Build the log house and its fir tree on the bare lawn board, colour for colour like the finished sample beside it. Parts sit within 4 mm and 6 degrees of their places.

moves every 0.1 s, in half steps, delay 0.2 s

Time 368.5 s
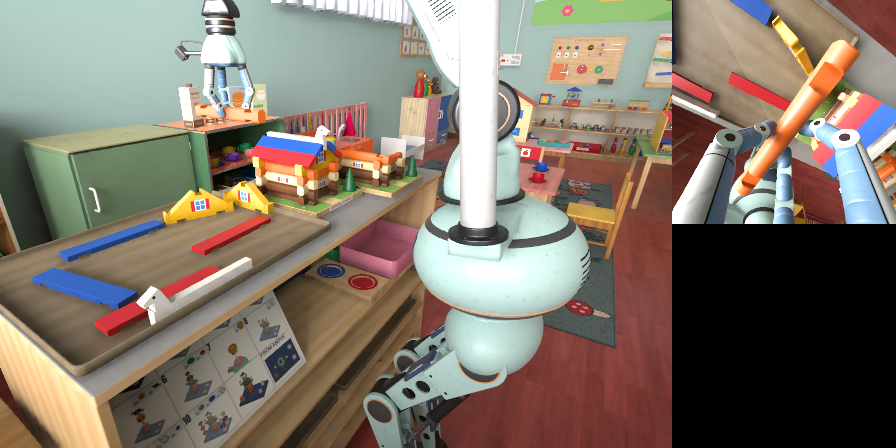C523 R444527467499600500555500584029t500482648i519515648m478513647e527443452

hold
hold
hold
hold
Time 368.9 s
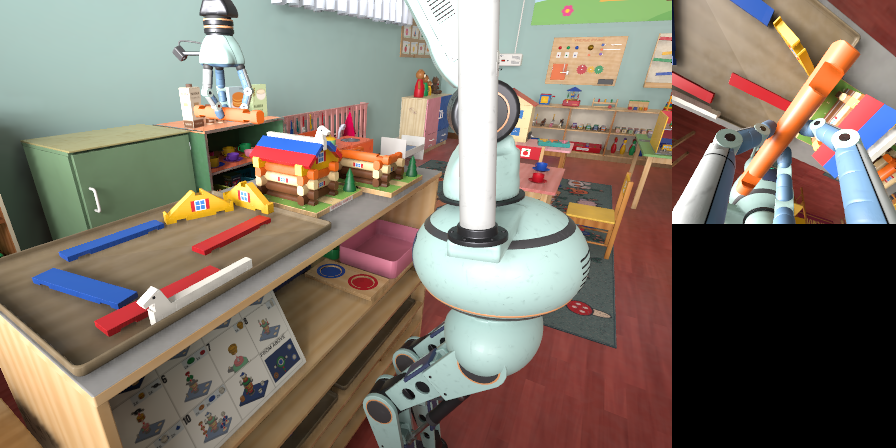C523 R444527466499600500555500584029t500482648i519515648m478513647e527443451

R500488500
R504476505
R522476523
R543484543
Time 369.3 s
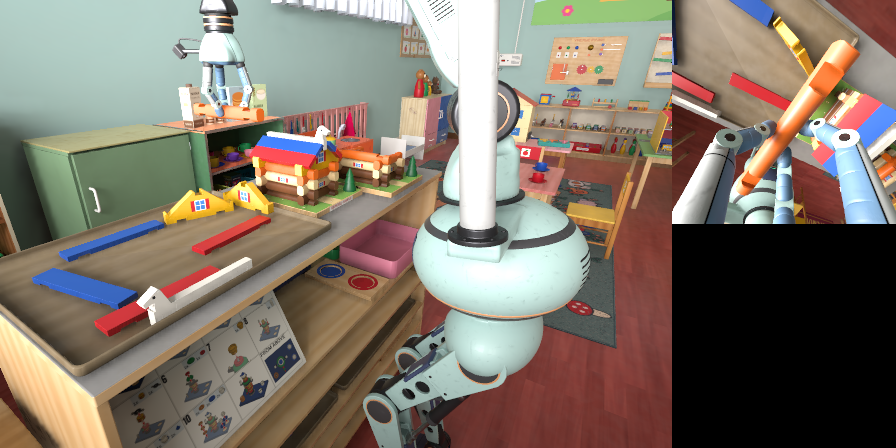C523 R444525467499600500555500584029t500482648i519515648m478513647e528443451

R562496563
R571508575
R575514579
R574516578
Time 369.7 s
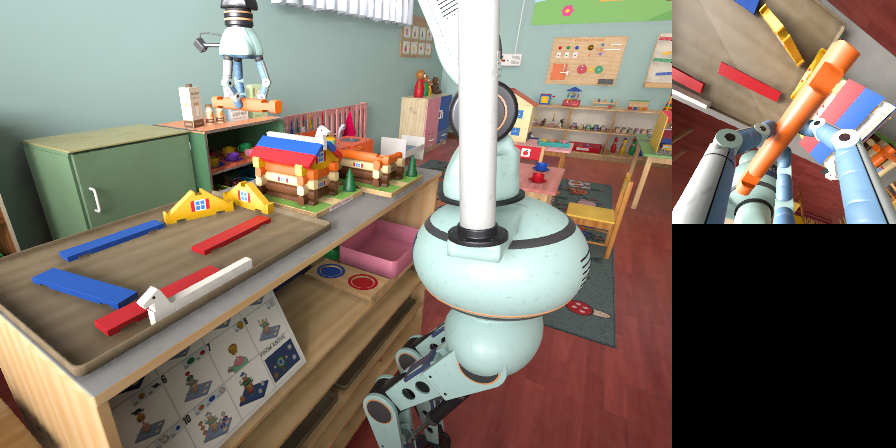C523 R456524479499600500555500584029t500482648i519515648m478513647e537439453

R574518581500500500500
R575520579
R574520578
R574520578
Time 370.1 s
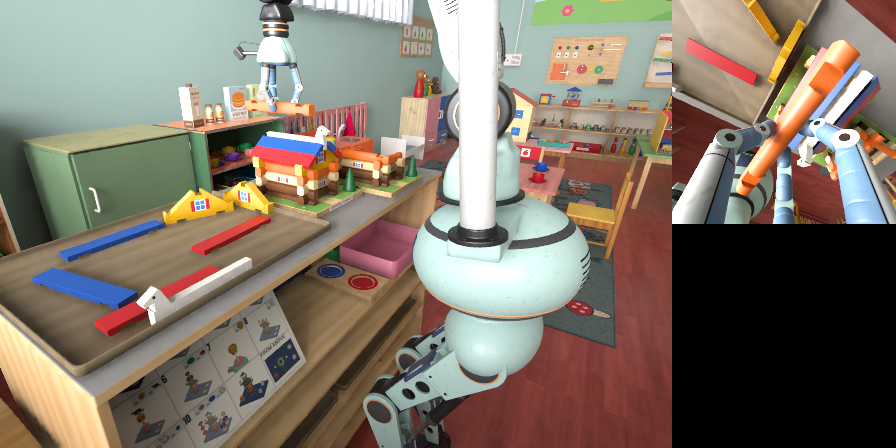C523 R475528499499600499555501584029t500482648i519515648m478513647e544436456

R574520578
R574520578
R574520578
R574520578500498500500
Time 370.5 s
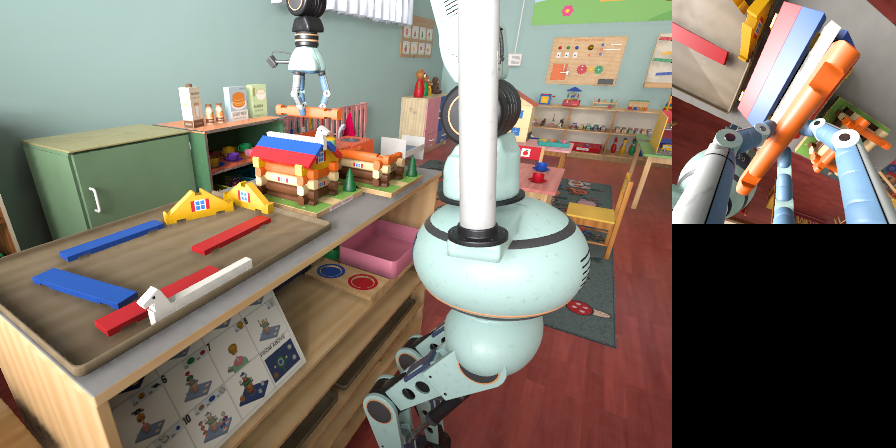C523 R491533517499600499555501584029t500482648i519515648m478513647e548436459

R574520578
R574520578
R574520578
R572520577
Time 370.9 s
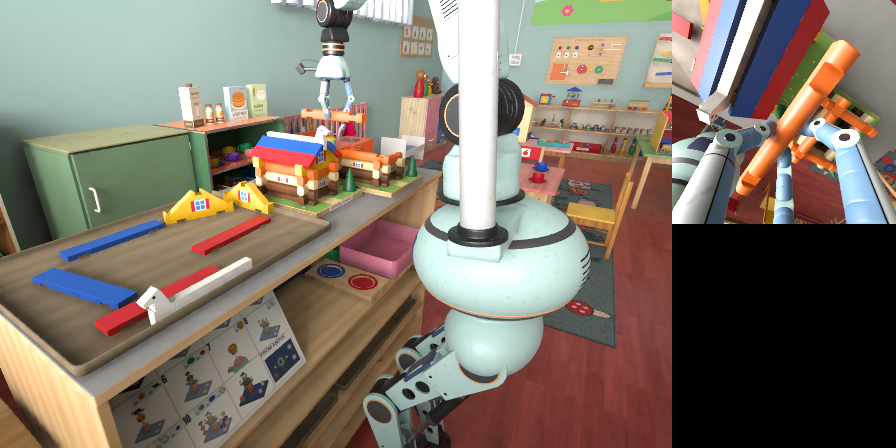C523 R506537532499600499554502584029t500482648i519515648m478513647e549438466

R573522580
R572524577
R572532577
R569540574
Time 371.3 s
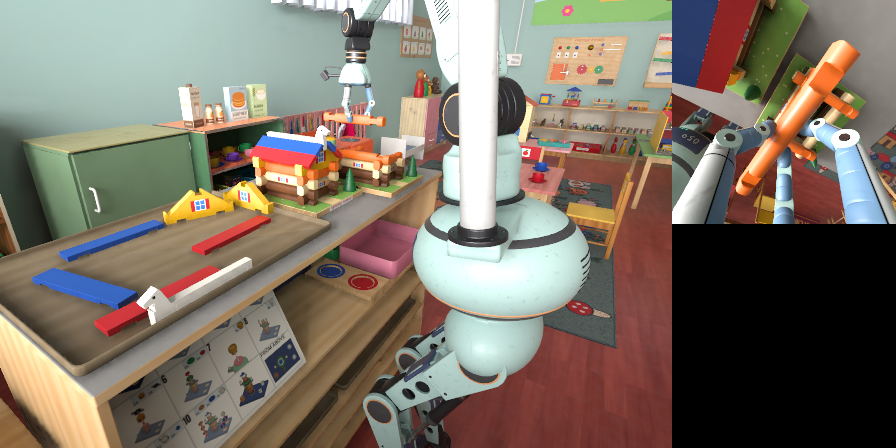C523 R522542549499600498554502584029t500482648i519515648m478513647e550442477

R563554568
R555564559
R537568541
R518562521
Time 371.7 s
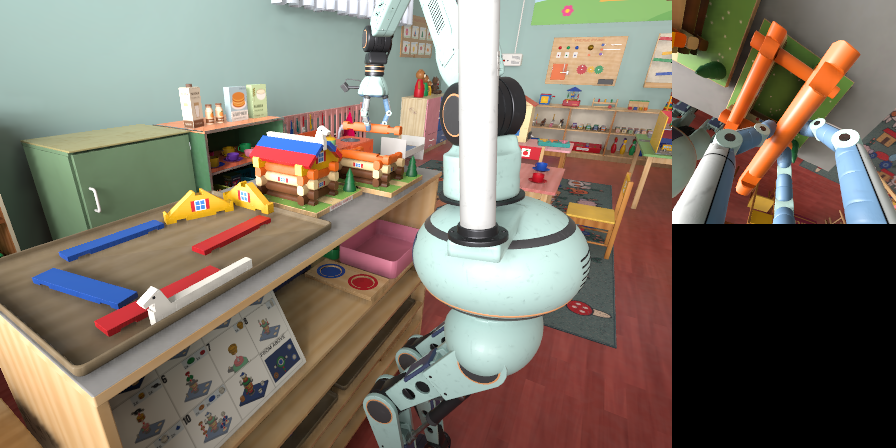C523 R537555566499600498554502584029t500482648i519515648m478513647e552449490

R508546507
R502528501
R500516500500500500500
R498510499
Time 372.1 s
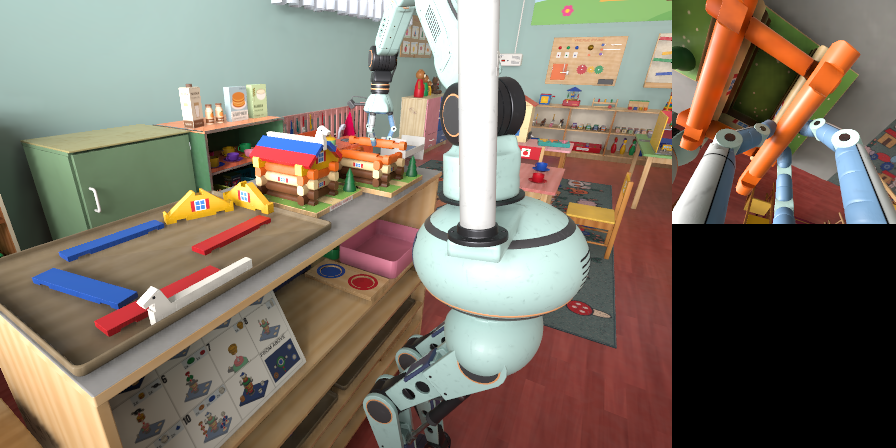C523 R539564567499600499554502584029t500482648i519515648m478513647e552453496

hold
hold
R500500500
hold
hold
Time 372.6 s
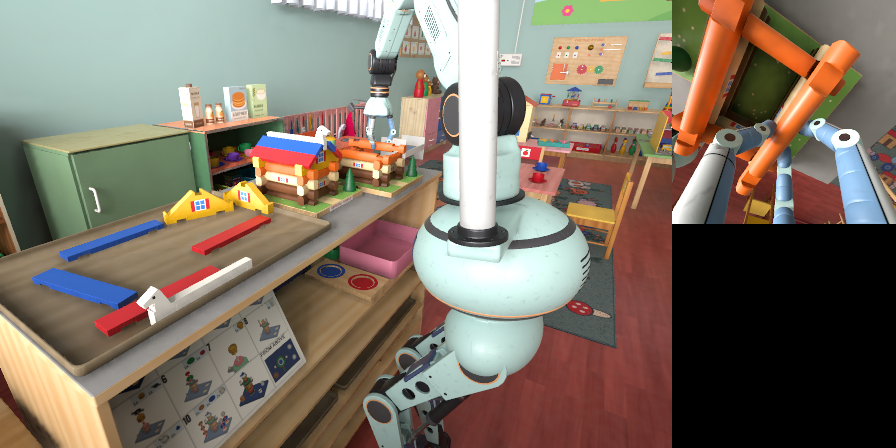C523 R538565567499600498554502584029t500482648i519515648m478513647e552454497

hold
R499502502502498501500
R498504504
R499506502502498501500
R500508500
R500510500
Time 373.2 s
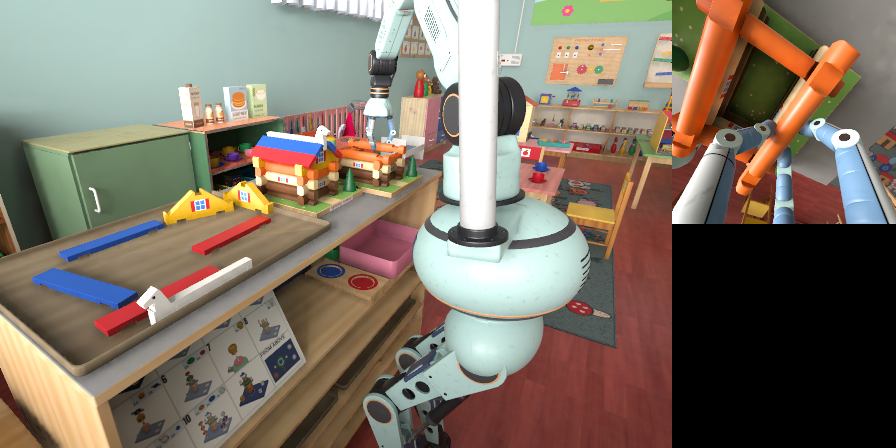C523 R538566568499600500552501585029t500482648i519515648m478513647e552454497

R500510500
R500508500
R500506500
R500506500
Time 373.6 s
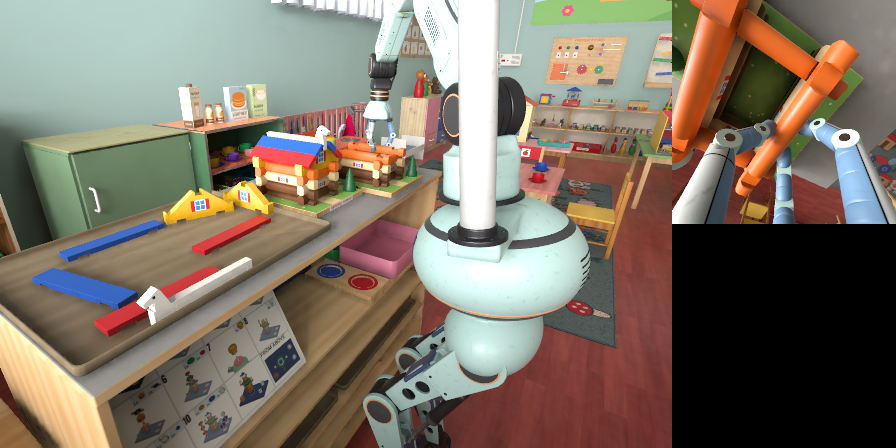C523 R538568568499600500552501585029t500482648i519515648m478513647e552455498

R499506502500498500500
hold
hold
Rt500504498i501497499m502499499
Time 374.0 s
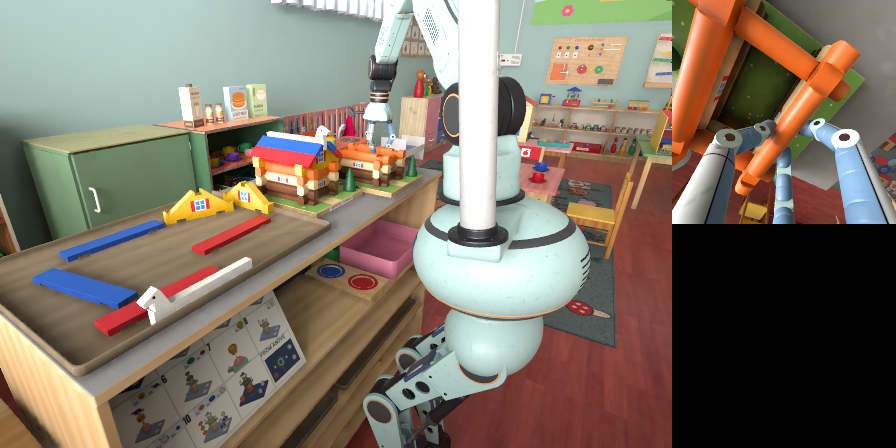C523 R538569568499600500552501586029t500482648i519515648m478513647e551455498

Rt500501500i500499500m501500500
R503502504t500499500i501500500m499500500
R503498506t500498500i502501500m497501500
R502486505t500496499i504502500m495502500
R498470499t500483497i514506499m486507499
R484452487t500482496i510503499m491505499
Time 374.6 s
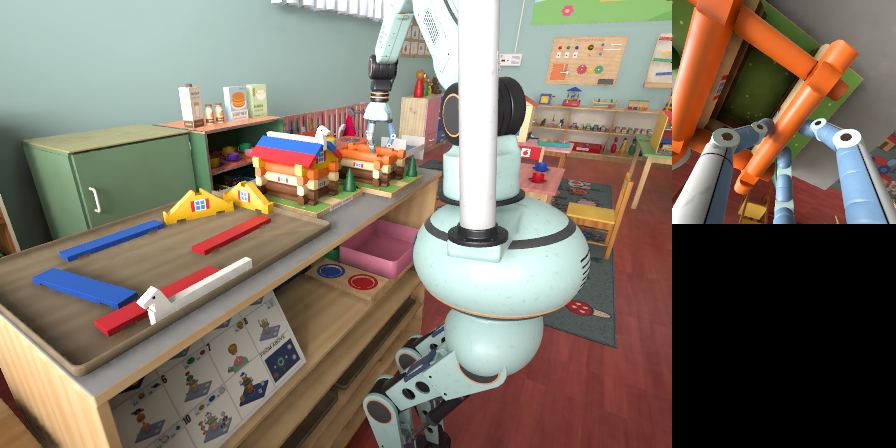C523 R538568569499600500552501586035t500478649i521516648m476514647e552455498

R467442473t500488498i506500499m497501499
R446444457t500499500
R430452444
R422462438
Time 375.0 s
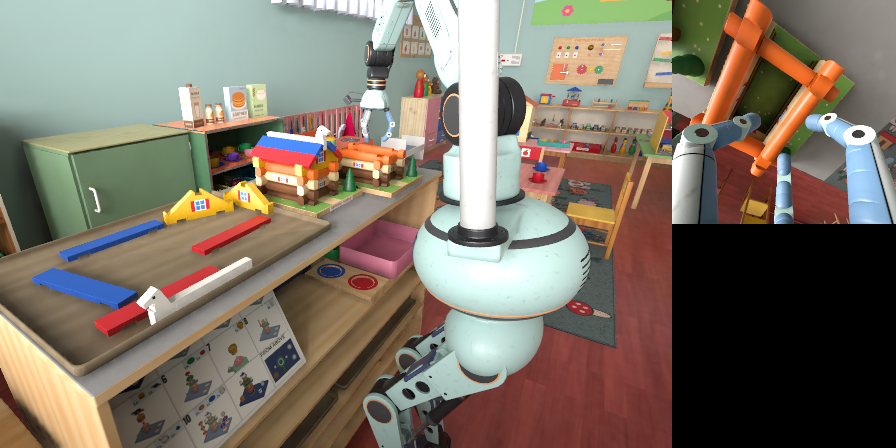C523 R532556563499600500552501586057t500462646i530518647m469518646e550449490

R417468435498502499500t500502500
R417474435
R416476437
R417478435
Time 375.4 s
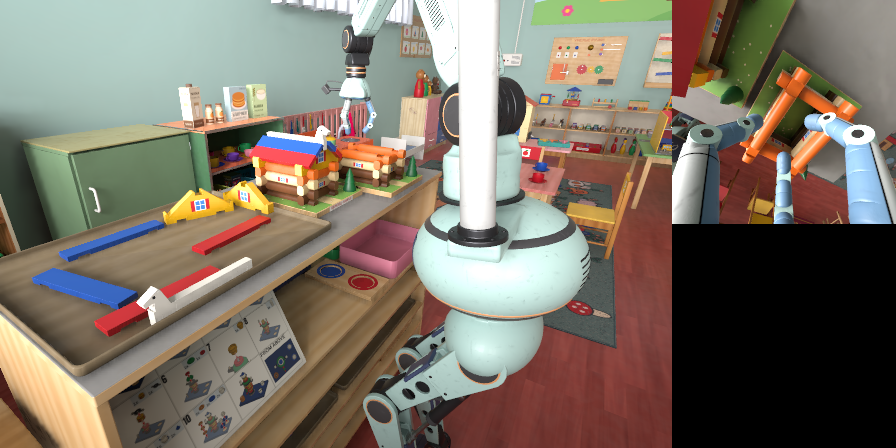C523 R514549549499600500552500585053t500465647i530518647m470517646e546444479

R417480435
R419480436500502500500
R419478436
R417478435
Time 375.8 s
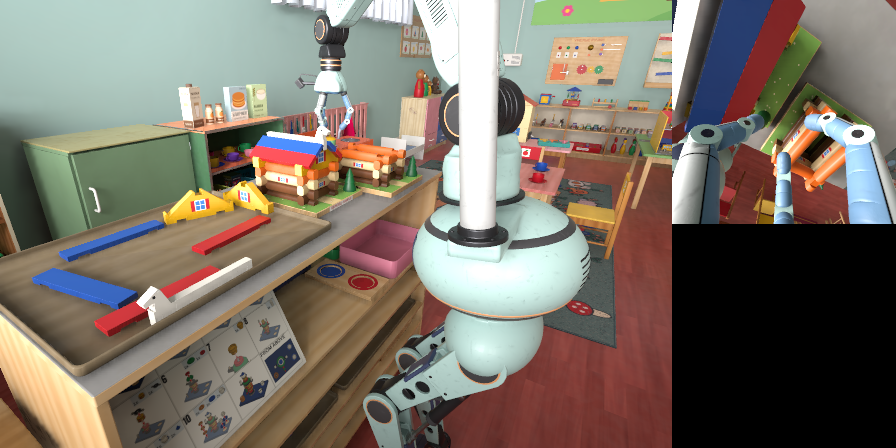C523 R495544535500600500553500585053t500466647i530518647m470517646e542442472

R417478435
R416478437
R415480434497502501500
R415486434
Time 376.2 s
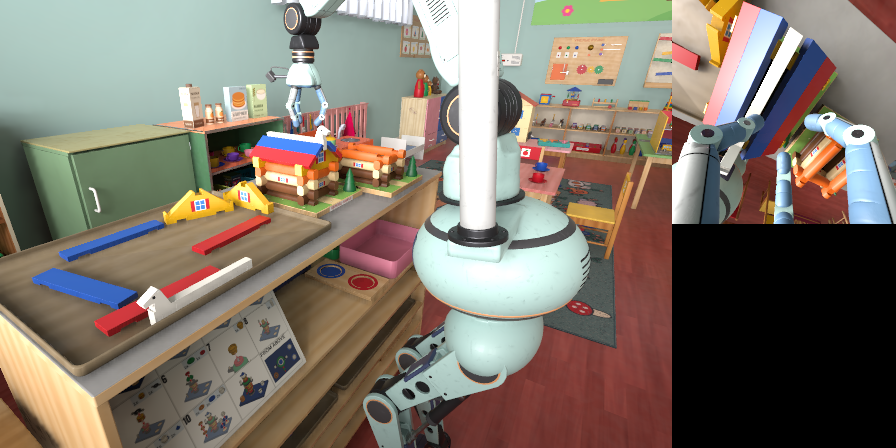C523 R475539518500600501554500584053t500466647i530518647m470517646e538442467

R416496437
R418514438500500500500
R425534441500502500500
R434558449
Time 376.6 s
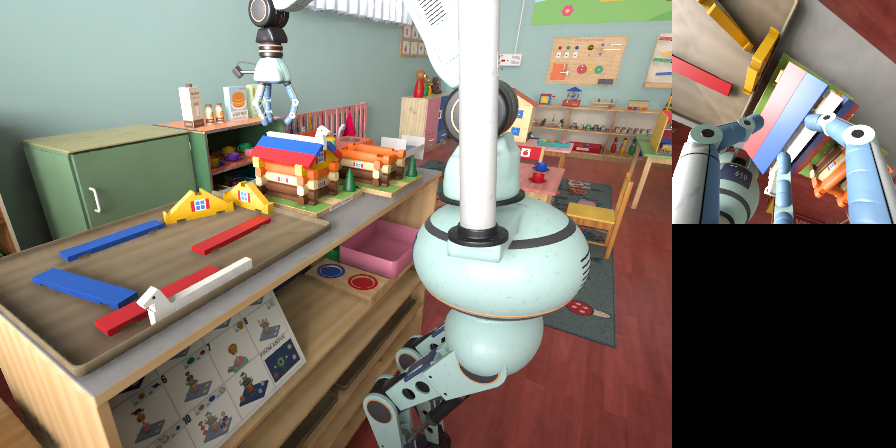C523 R458539506500600500554500584053t500466647i530518647m470517646e529446464

R447578460
R464594474
R477598483
R489586492
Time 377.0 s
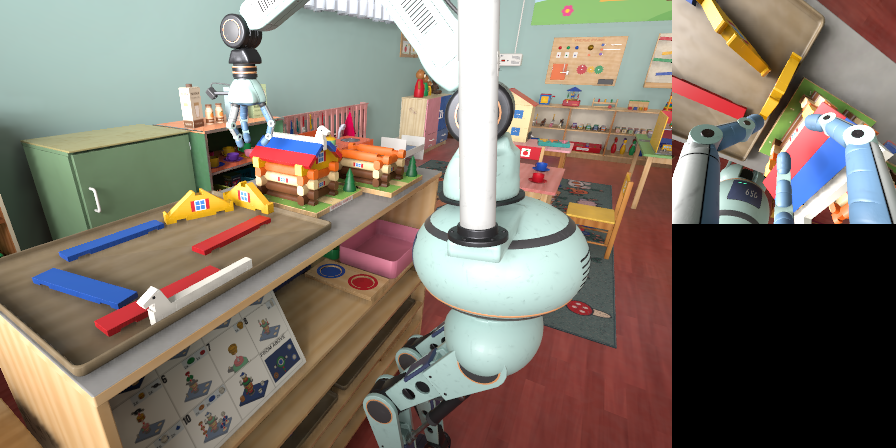C523 R446555496500600500555500584053t500466647i530518647m470517646e518453465

R496568495
R499546497
R500530500
R502516501
